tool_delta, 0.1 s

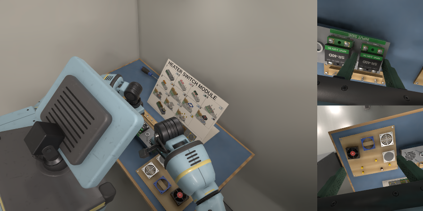R 50 735 346, 0 100 0, -64 0 77, 110. L -94 913 676, -1 100 -1, -63 0 77, 53. Base. Camera 973, 3 76 64, 100 -4 0

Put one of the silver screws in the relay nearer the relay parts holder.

L492499480500500500499
